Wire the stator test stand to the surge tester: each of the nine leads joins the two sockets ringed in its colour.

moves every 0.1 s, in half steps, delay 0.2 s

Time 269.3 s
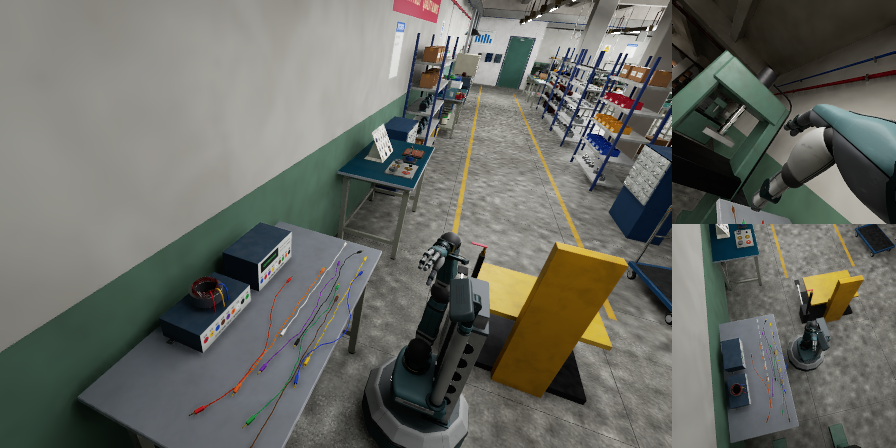C530 R586672471452554431460416463096t515488623i521606624m504606625e639752543

hold
Rm500498500
Ri498500500m500481499
Ri496500500m500456485
Ri495500500m501445462
Rm502459456
Ri498500500m502482469
Rm501496487
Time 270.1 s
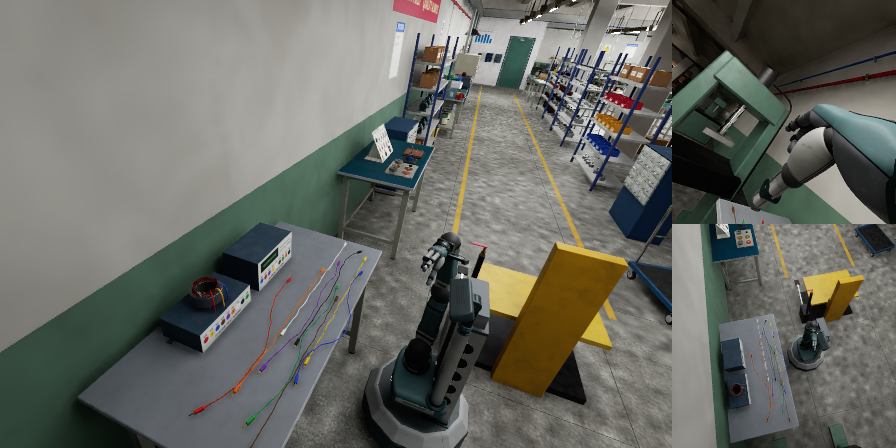C530 R586672471452554431460416463076t515488623i517605624m505553600e639752543

Rm500499494
Rm500500495
R500498500
R500492500e500492500
R500484500e502484501
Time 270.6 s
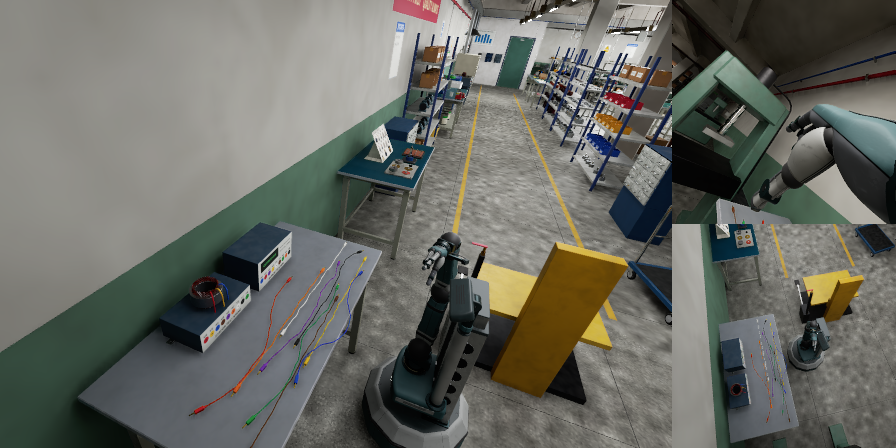C530 R586672471452554431460416463072t515488623i516605624m506544575e639752543

R500476500e503476502
R500470500e502468501
R500462500e502462501
R500454500e498456496
R500448500e491452489
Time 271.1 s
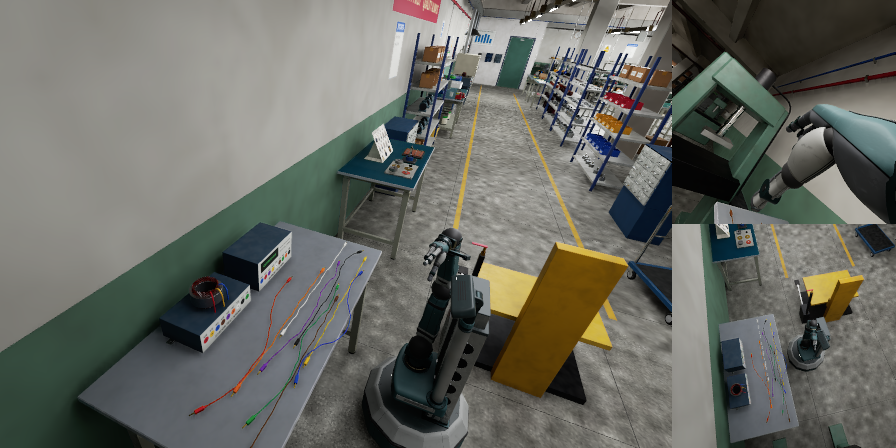C530 R586666471452554431460416463072t515488623i516605624m506544574e639747543

R500444500e486452482
R500450500e493454493
R500454500e498454499
R500456500e502456501
R500456500e500456500
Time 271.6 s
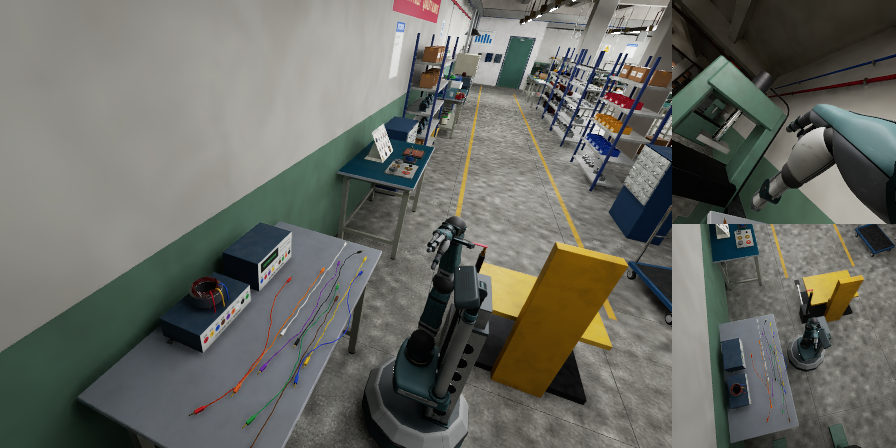C530 R586653471452554431460416463072t515488623i516605624m506544574e637735540

R500458500e502458504
R500456500e502456501
R500454500e498456499
R500456500e500456500
R500458500e504458505
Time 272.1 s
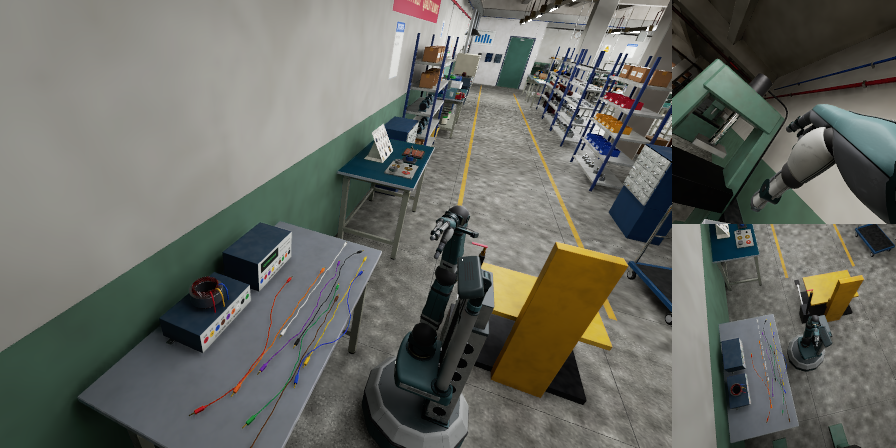C530 R586642471452554431460416463072t515488623i516605624m506544574e637724540

R500456500e502456501
R500456500e502456501
R500454500e497456498
R502454501e500456500
R500458500e502456504
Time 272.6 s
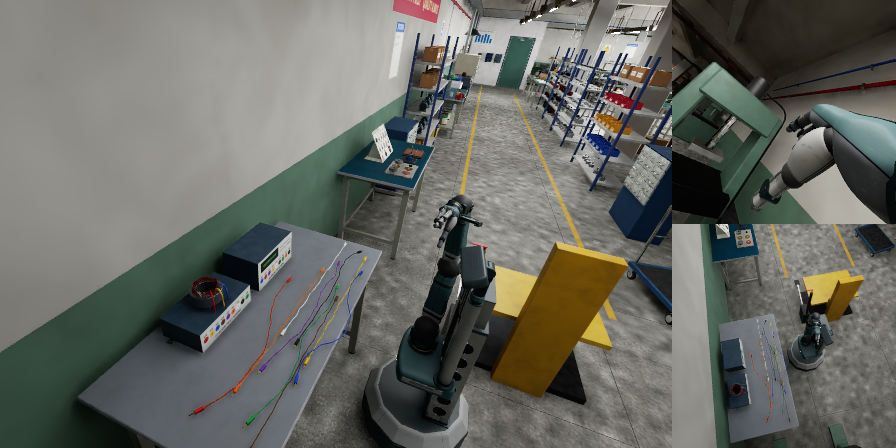C530 R586631471452554431460416463072t515488623i516605624m506544574e637713540

R500456500e502456501
R500456500e502456501
R500456500e500456500
R500458500e503458502
R500456500e500456500
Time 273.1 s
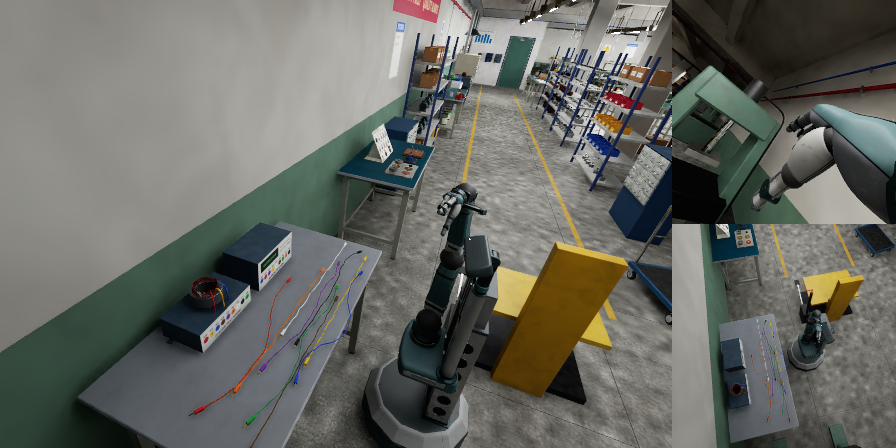C530 R586619471452554431460416463072t515488623i516605624m506544574e637701540

R500456500e500456500
R500456500e500456500
R500458500e502456501
R500456500e500456500
R500454500e500456500
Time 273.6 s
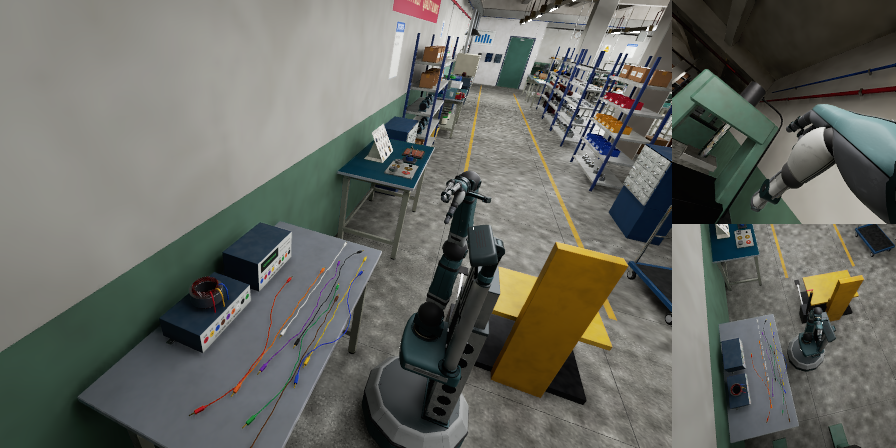C530 R586608471452554431460416463072t515488623i516605624m506544574e637690540

R500454500e500454500
R500456500e502456501
R502456501e502458501
R500458500e503458502
R500462500e509458509
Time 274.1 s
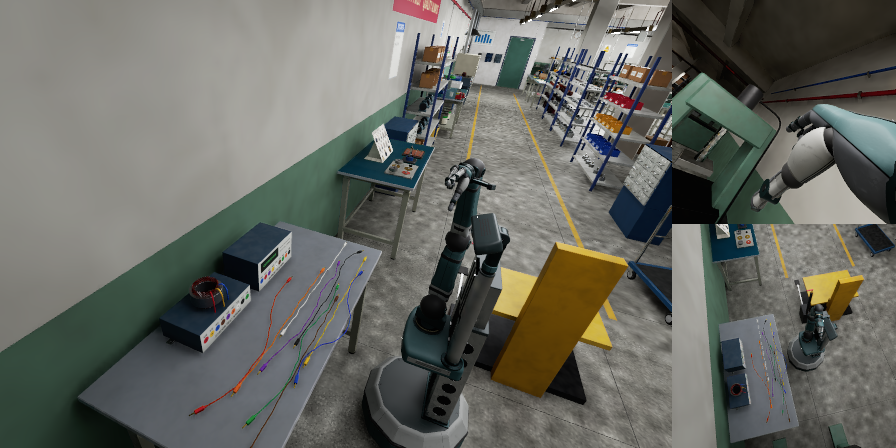C530 R586597471452554431460416463072t515488623i516605624m506544574e637679541

R500468500e516462519
R500476503e512470514
R500484503e504482505
hold
hold
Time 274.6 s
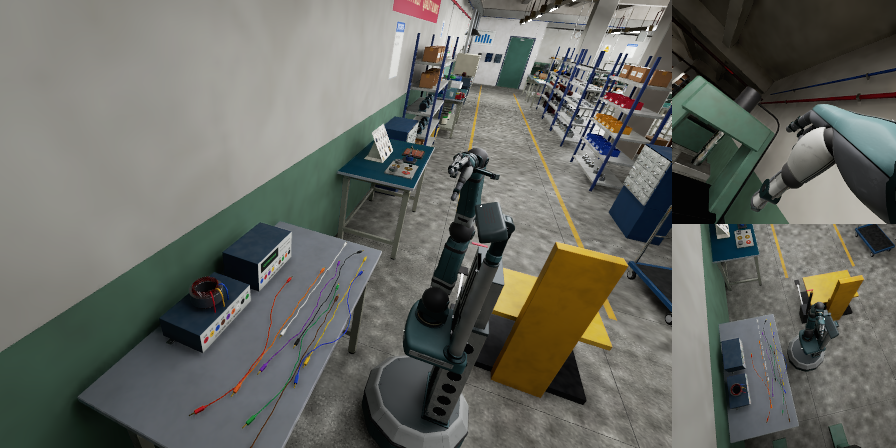C530 R586589471452554431460416463072t515488623i516605624m506544574e639669543

hold
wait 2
R500498500
R500494500e500494500
R498486499e500486500
R500476500e502476501
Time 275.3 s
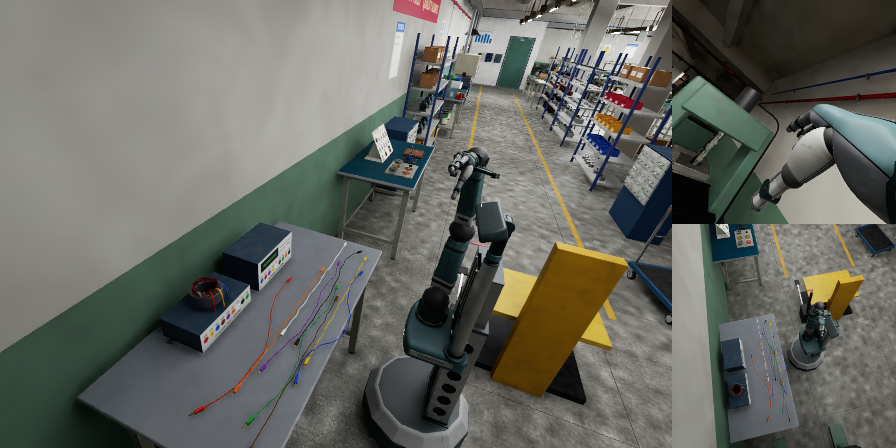C530 R586588471452554431460416463072t515488623i516605624m506544574e639668543

R500470500e500470500
R500462500e500462500
R500456500e498456499
R500448500e493452493
R500442500e486450482
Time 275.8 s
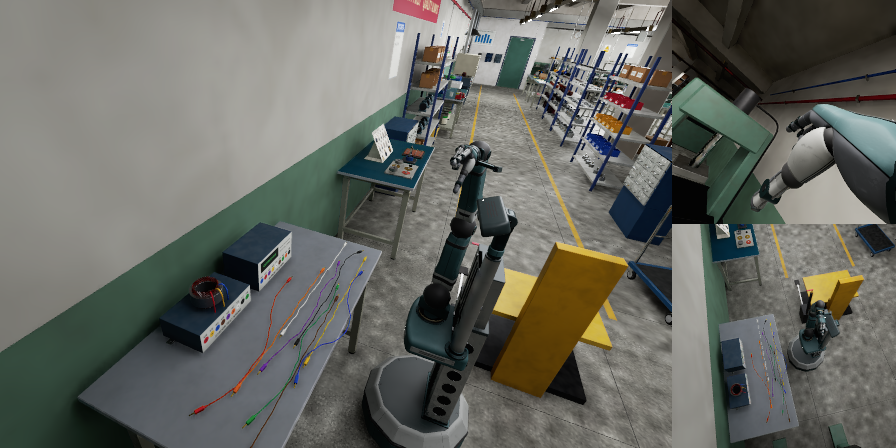C530 R586582471452554431460416463072t515488623i516605624m506544574e639662543

R500446500e488452486
R500454500e498456496
R502458501e502458501
R500456500e500456500
R498458499e502456504
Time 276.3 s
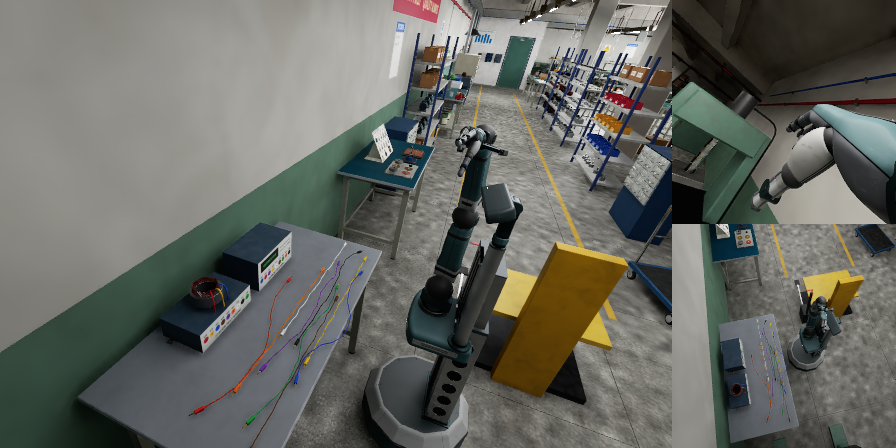C530 R586568471452554431460416463072t515488623i516605624m506544574e637650540

R500456500e503456502
R502454501e500456500
R500456500e500456500
R498458499e503458502
R500456500e500456500
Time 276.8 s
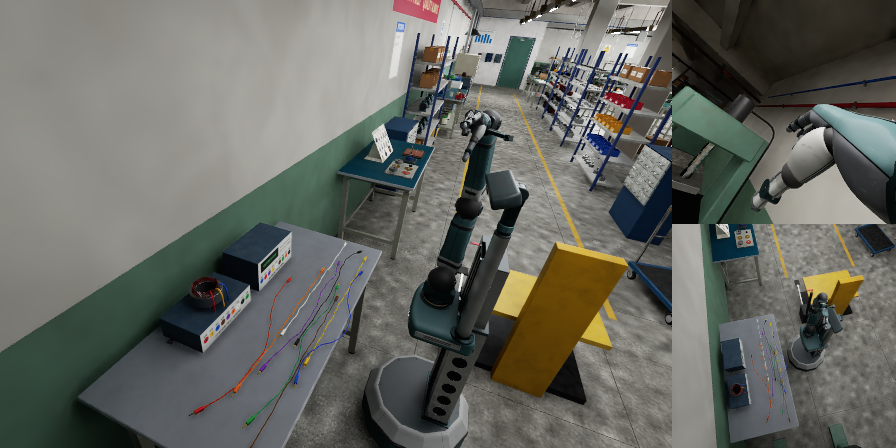C530 R587557471452554431460416463072t515488623i516605624m506544574e637638540

R502456501e500456500
R500458500e502458501
R500458500e503458502
R500454500e498456499
R500456500e500456500
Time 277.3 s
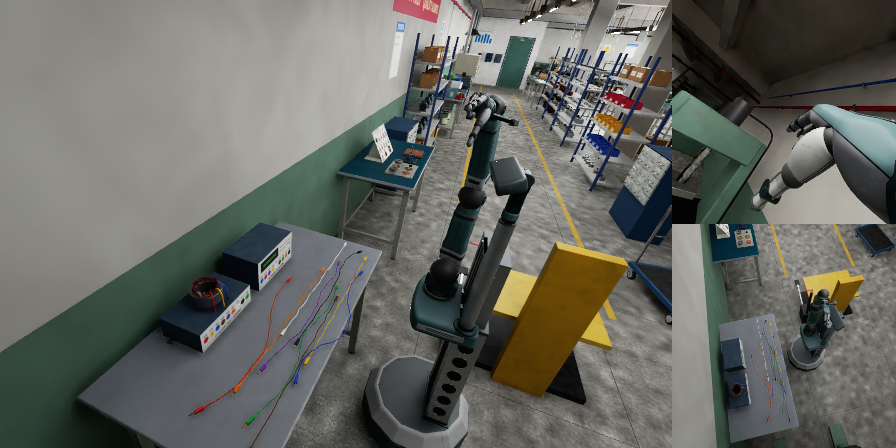C530 R586546471452554431460416463072t515488623i516605624m506544574e637627541

R500454500e498456496
R502456501e500456500
R500456500e498456499
R500458500e503458502
R500456500e502456501
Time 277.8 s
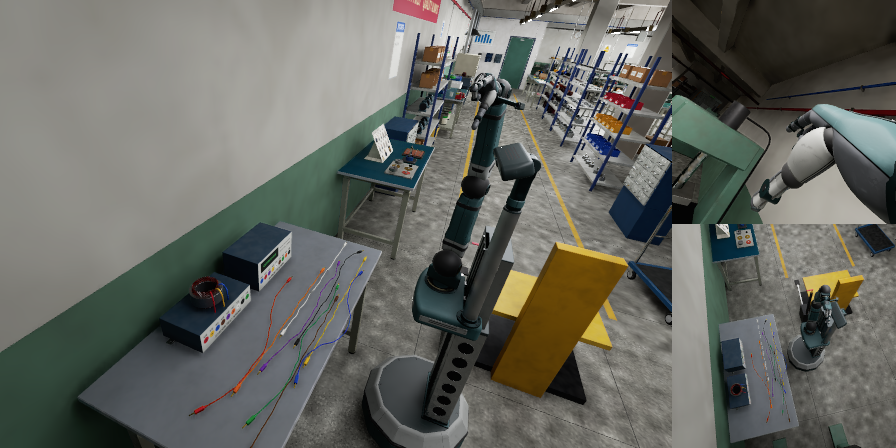C530 R586535471452554431460416463072t515488623i516605624m506544574e637616540

R500456500e503456502
R500454500e498456499
R500456500e500456500
R500456500e500456500
R500458500e503456502
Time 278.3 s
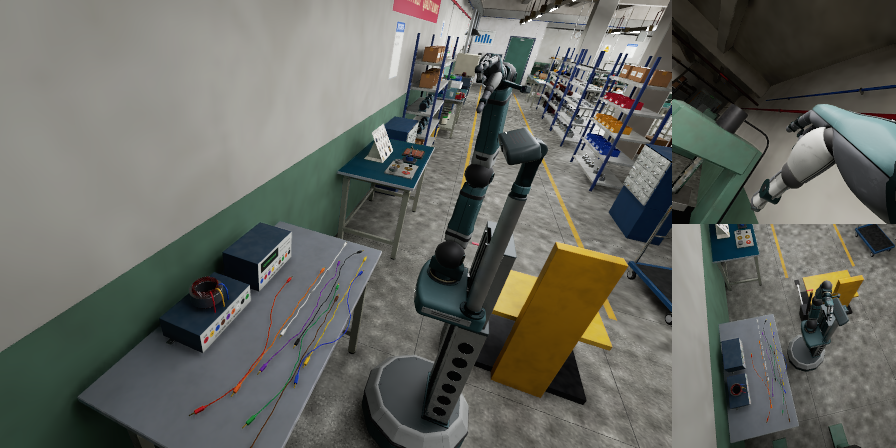C530 R586523471452554431460416463072t515488623i516605624m506544574e637605540

R499456502e502456501
R500456500e502456501
R500456500e502456501
R500460500e505458506
R502466501e512460514
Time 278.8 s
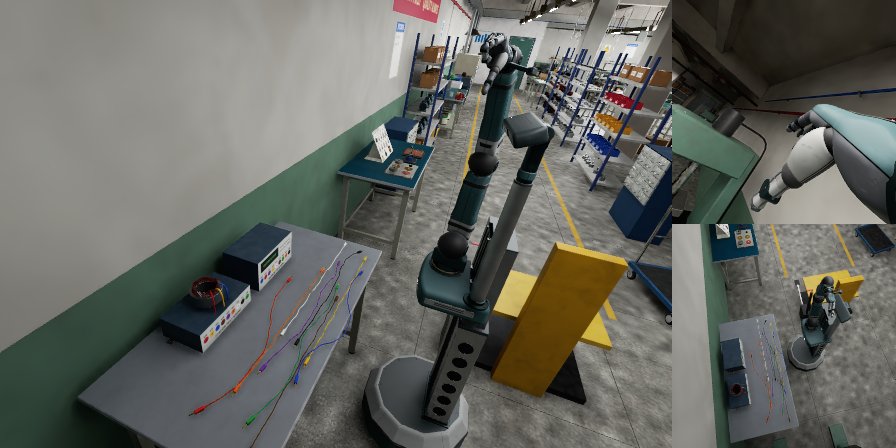C530 R586512471452554431460416463072t515488623i516605624m506544574e637593541

R502474501e513468517
R502482501e507478507
R500490500e500490500
hold
hold
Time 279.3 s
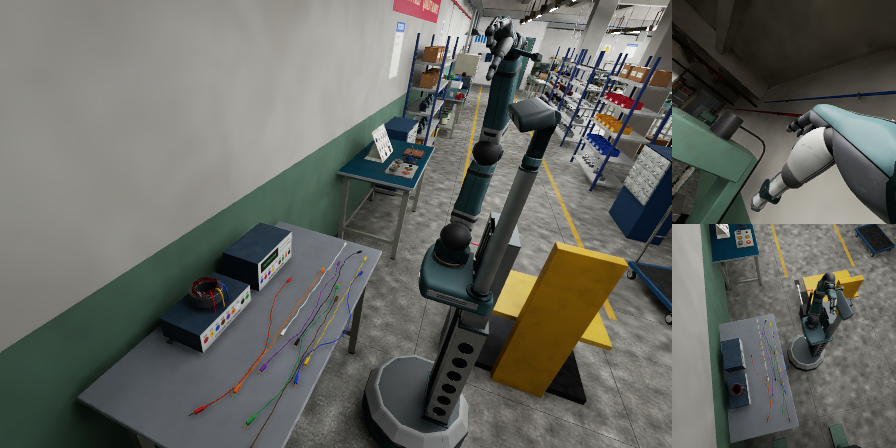C530 R587505471452554431460416463072t515488623i516605624m506544574e639584543

hold
B500500501
B499500505
B497500514
B494500525
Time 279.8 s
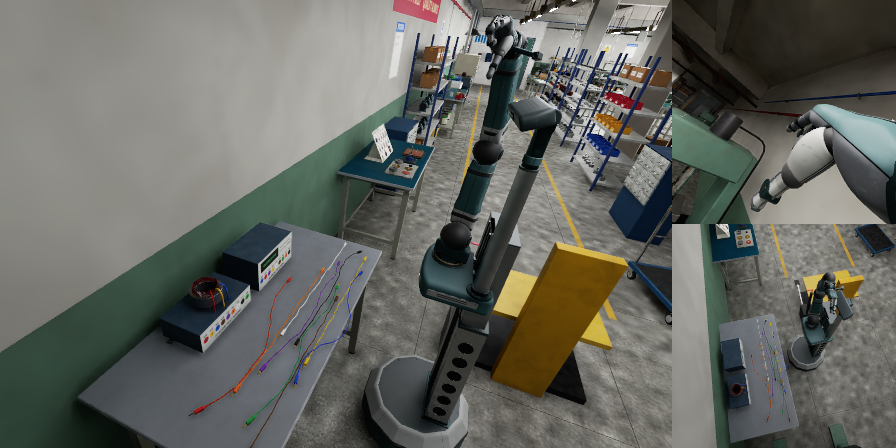C530 R587504471452554431460416463072t515488623i516605624m506544574e639584543

B492500535
B490500543
B488499552
B486499560
B485499566
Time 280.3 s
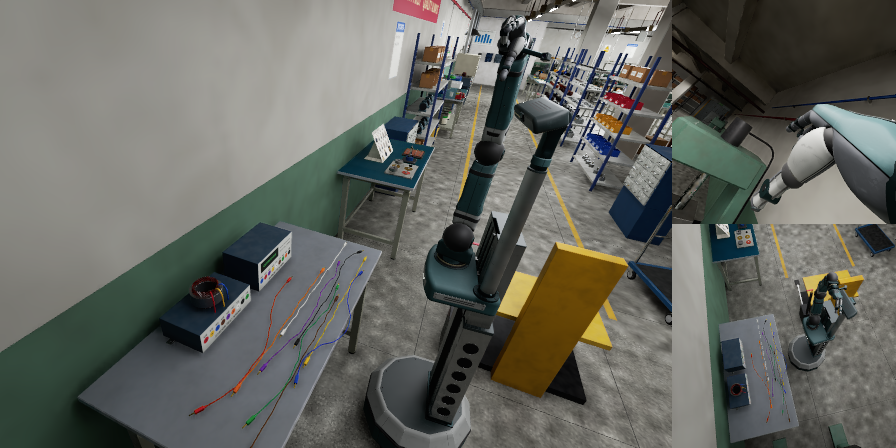C530 R595504465458554427463416459072t515488623i516605624m506544574e640584542

B483499571
B482499577
B481499582
R503498500 B481498585
B480498586
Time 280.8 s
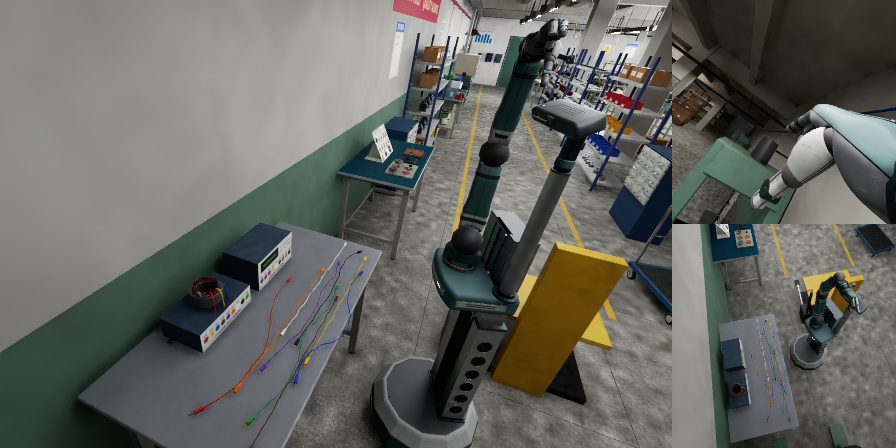C530 R618504453477554419474416452072t515488623i516605624m506544574e644584539

B480498586
R502500501500500500500 B480498585
B481498584
B481498580
B482498577
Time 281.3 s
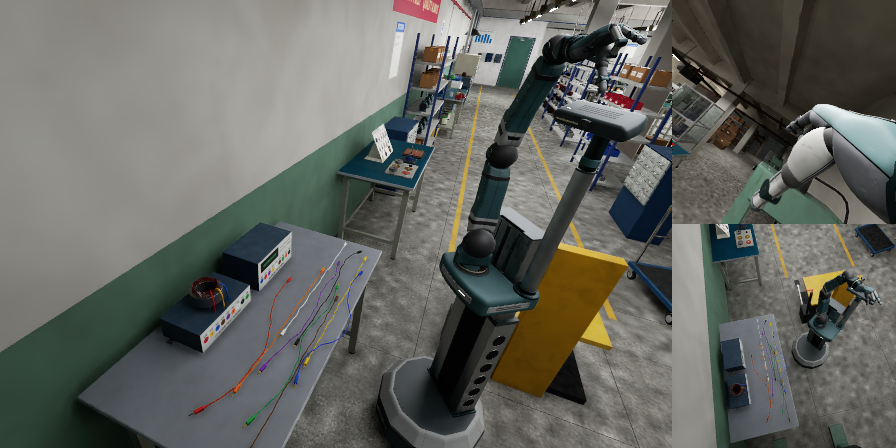C530 R651504447503554416490416446072t515488623i516605624m506544574e649584536

B483499572
B485499566
R497500500 B486499560
B488499552
B490499543
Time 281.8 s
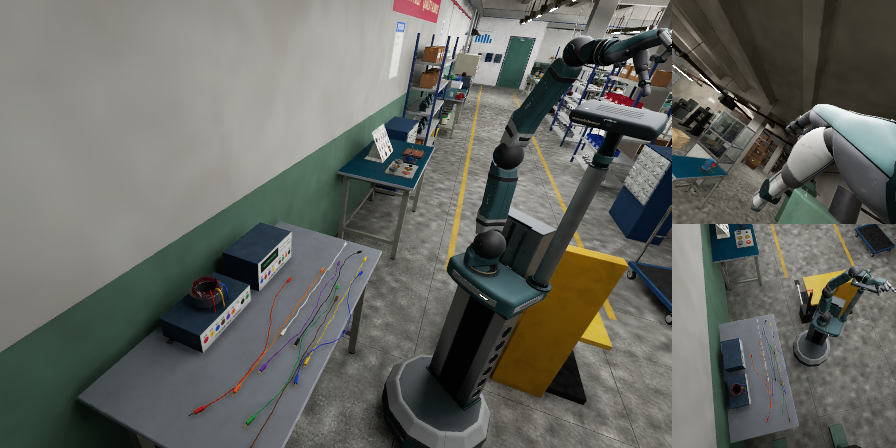C530 R680504450525554420505416445072t515488623i516605624m506544574e655584536

B492499534
B495499525
B497499515
R496500499 B500499505
B506499497
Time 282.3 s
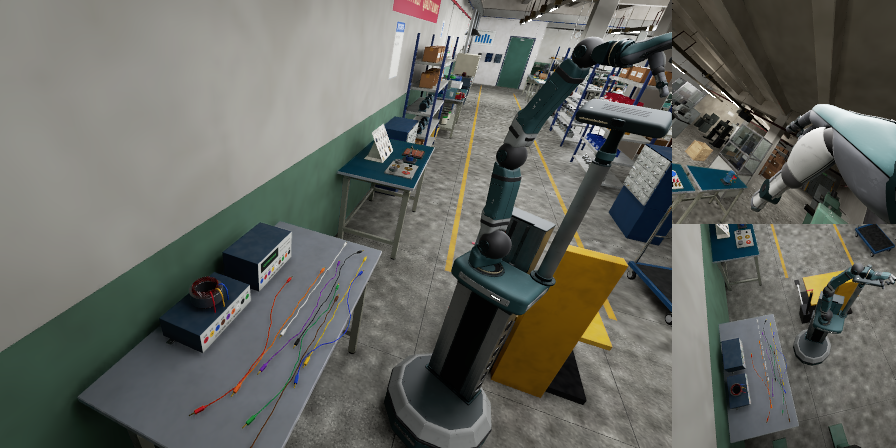C530 R695504455537554424513416447072t515488623i516605624m506544574e658584536

R498500499 B517499491
B529499486
B539499483
R493500495 B548499478
R499500502500500500500 B556499473
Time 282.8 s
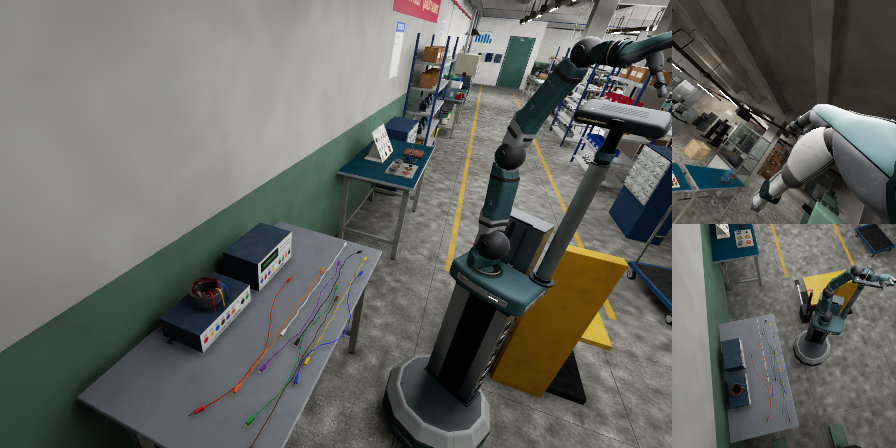C530 R689504452535554423511416446072t515488623i516605624m506544574e653584533

B563498468
R492500497 B567498464
B570498462
B572498462
B571498461
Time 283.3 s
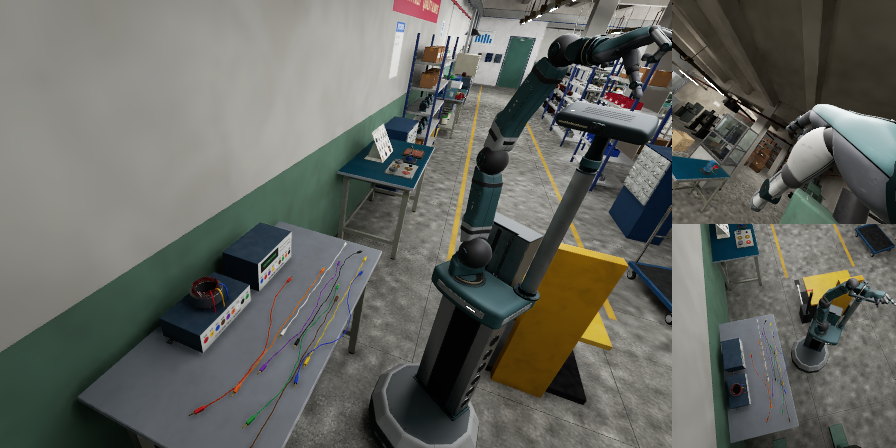C530 R657504432526554420506416445072t515488623i516605624m506544574e631584518

B569498462
B565498464
B559498467
B551498471
B543499477
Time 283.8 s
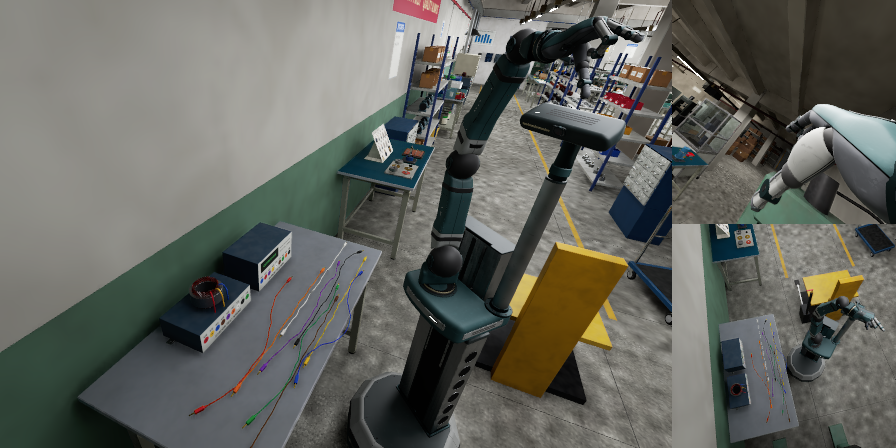C530 R614504414515554417498416445072t515488623i516605624m506544574e601584503

B533499483
R506500502 B523499489
B511500494
hold
hold
